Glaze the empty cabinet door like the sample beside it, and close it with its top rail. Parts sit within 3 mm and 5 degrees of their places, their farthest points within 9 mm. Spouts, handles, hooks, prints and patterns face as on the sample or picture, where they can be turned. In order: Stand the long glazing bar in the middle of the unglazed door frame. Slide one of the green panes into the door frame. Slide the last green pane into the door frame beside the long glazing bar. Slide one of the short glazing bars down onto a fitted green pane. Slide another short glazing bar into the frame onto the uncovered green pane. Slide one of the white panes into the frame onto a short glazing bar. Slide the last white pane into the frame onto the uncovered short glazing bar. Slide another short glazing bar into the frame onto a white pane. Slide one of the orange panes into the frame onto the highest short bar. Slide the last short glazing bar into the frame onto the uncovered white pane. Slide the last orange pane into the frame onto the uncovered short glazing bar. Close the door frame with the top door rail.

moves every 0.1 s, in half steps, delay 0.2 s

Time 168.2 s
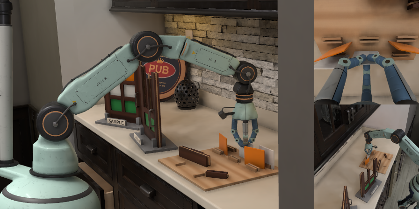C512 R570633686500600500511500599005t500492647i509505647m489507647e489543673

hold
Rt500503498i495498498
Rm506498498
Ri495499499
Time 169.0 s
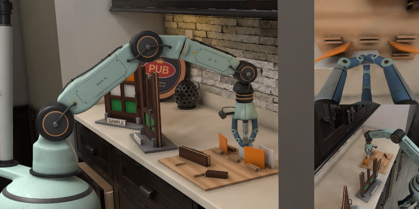C512 R570632686500600500511500599003t500491646i507503647m490506647e489543673

R500468500i495500498m506496497
R500480500
hold
hold
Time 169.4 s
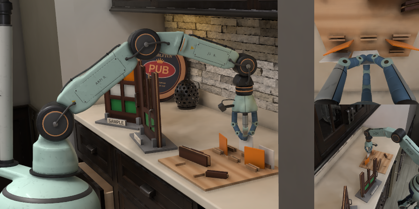C512 R570625686500600500511500599003t500491646i507503647m490505647e487541673

hold
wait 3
R476466513503502486500
R455434526508504475500
R435414534508504475500
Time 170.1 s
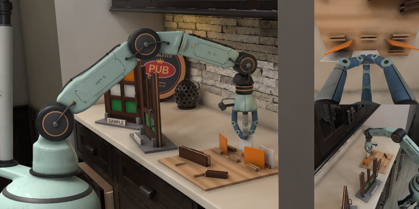C512 R570625686501600500511500599003t500491646i507503647m490505647e487541673

R432420537506504481500
R431424539507504487500
R428426543507502489500
R426428544504502491500
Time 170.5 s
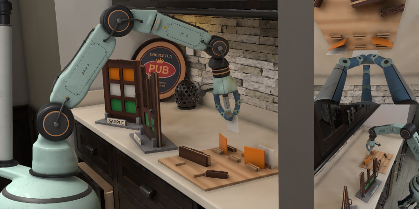C512 R557607694519598506513492599003t500491646i507503647m490505647e467522673

R424430544503504495500
R426432546505504497500
R427434549504504499500
R429436551
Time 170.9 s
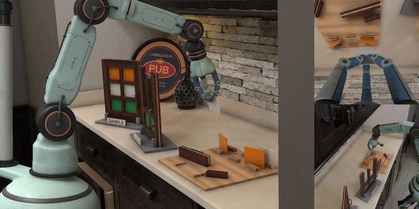C512 R541592704525596509515487598003t500491646i507503647m490505647e447511673

R428436555502502500500
R427436557501504502500i495498497m506497497
R427438559503504505500
R430440562503504507500
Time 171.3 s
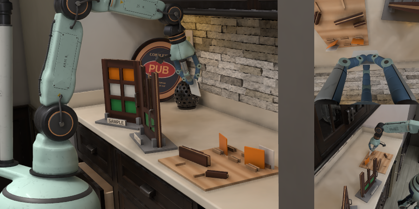C512 R525577715526596510517485597003t500491646i507503647m490505647e433506670

R432442564500504508500
R433446569499502512500
R432450572499502514500
R436458573499504514500
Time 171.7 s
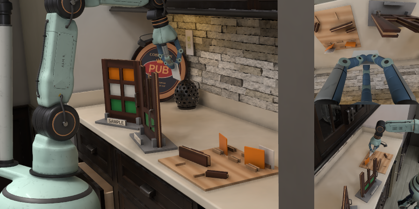C512 R509564729522597510521486597002t500491646i507503646m490505647e427505669

R438466574498504518500
R446482563497502522500
R455496551497502522500
R475502529499502514500
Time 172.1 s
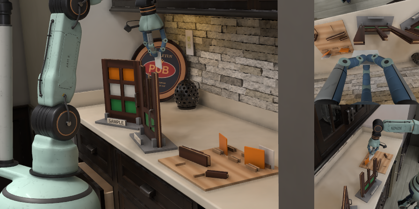C512 R495556744511599507525490596002t500491646i507503646m490505647e430506674

hold
hold
hold
hold
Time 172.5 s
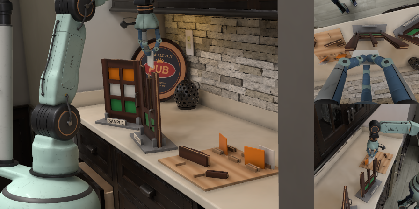C512 R490556749503600506527493596002t500491646i507503646m490505647e434508679

hold
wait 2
Ri496499499
hold
hold
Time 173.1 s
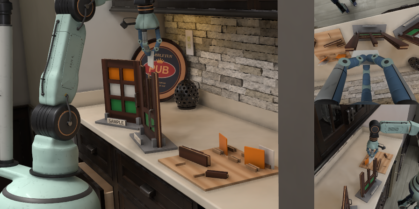C512 R490556749503600506527493596002t500491646i507503646m490505647e434508679

R498512500499500498500
R498520500497502493500
R498514500i495499498
hold
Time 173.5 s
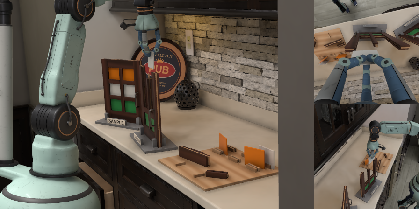C512 R490558749504600506527493596003t500491646i507503647m490505647e433508679

R500500500
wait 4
R500502502504500501500
R501502502505500503500
hold
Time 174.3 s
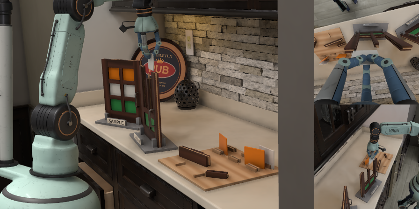C512 R490559749506600505528493596002t500491646i507503647m490505647e432508678

R500502500
hold
hold
hold
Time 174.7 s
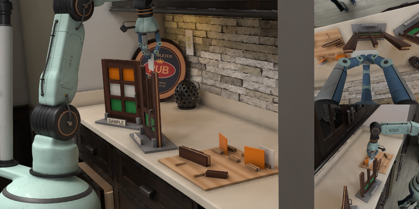C512 R490559749505600508528491596002t500491646i507503647m490505647e432508678

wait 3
R500502498
R500508498
R500514498
R500524498
R500530498
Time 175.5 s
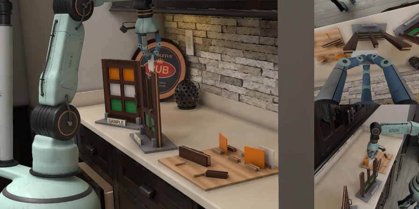C512 R490560749505600508528491596002t500491646i507503647m490505647e432508678

R500532498
R500530500501500502500
R500518500
Ri495500497m506496497
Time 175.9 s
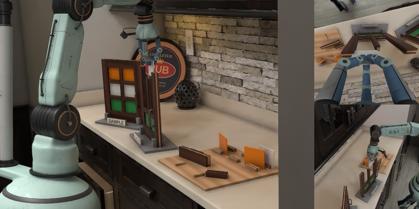C512 R490566749505600508528491596002t500491646i507503647m490505647e432508677

R500500500
hold
Ri495498498m506497497
hold
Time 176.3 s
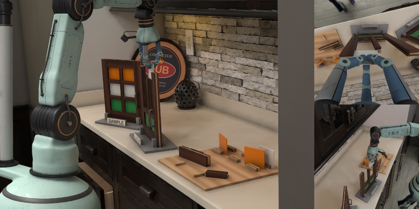C512 R490568749504600508528491596002t500491646i507503646m489505647e432508677

hold
R500506500
R500512500
R500516500
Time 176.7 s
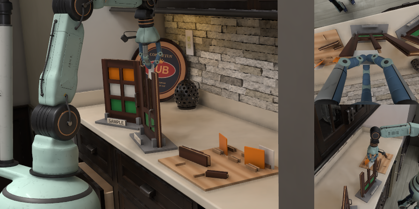C512 R490568749504600508528491596002t500491646i507503647m489505647e432508677

R498514500
R500508500
R500502500
hold
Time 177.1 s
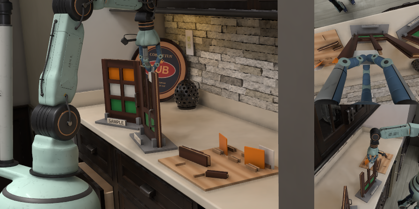C512 R490571749504600508528491596002t500491646i507503647m490505647e432508677

hold
hold
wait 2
R498522500501498494500
R497542497503496488500
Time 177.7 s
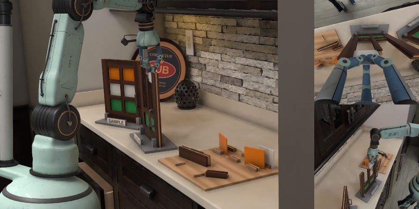C512 R490572749504600508528491596002t500491646i507503647m490505647e432508677

R495548497505498481500
R495548497506500473500
R493550496508500467500
R495548497510500467500
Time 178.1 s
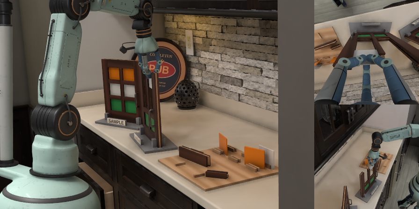C512 R490579749512599510525487596002t500491646i507503647m490505647e429506674

R495550497509500469500
R495554497508500473500
R497562497504498484500
R498566500501500494500
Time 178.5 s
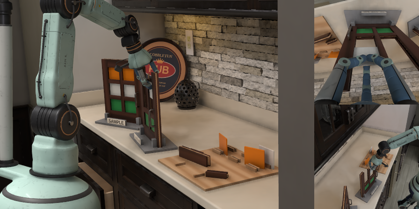C512 R489589749535592516521475595003t500492646i507503647m489506648e424505668

R500554500
R500534498
R500514498
Rt500503499i495499497
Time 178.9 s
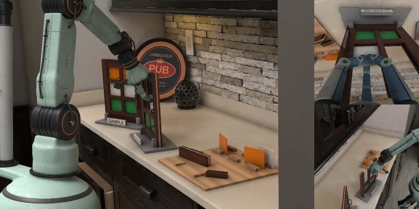C512 R489602749541589518519472594003t500492646i507502647m488507648e425505671

Rt500500499i498501498m505497497
Rt500494500i504504499m500500498
Rt500491501i508506501m496502499
Rt500492501i508506501m496502499
